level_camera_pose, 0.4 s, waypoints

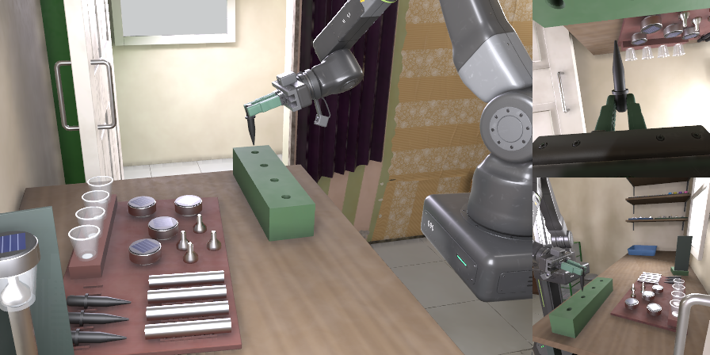R -27 335 1168, -91 31 -29, 30 -4 -95, 15. Camera 527, 1 39 92, 100 -1 0
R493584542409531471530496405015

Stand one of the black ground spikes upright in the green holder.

R496589557406522473528500404000
